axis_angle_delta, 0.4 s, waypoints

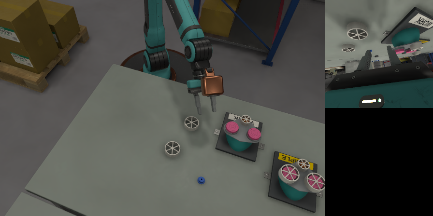R 648 270 88, 67 24 -70, -33 94 1, 46. Camera 1244 164 884, -59 -6 -80, -11 99 0

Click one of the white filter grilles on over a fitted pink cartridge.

position: -0.2 -5.5 -3.8; rotation: -0.66 0.28 0.70 1.0
